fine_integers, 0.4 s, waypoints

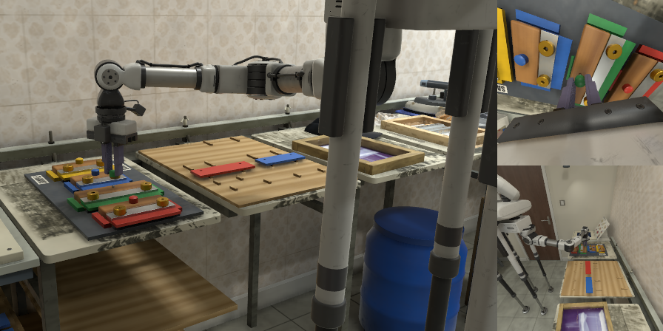R 737 280 78, -1 1 -100, -86 -50 0, 19. Base. Camera -467 753 478, 78 -56 -29, -58 -82 3
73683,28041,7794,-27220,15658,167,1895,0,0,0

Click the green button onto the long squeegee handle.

73647,28179,6144,-27222,15656,32,0,3,-4,0
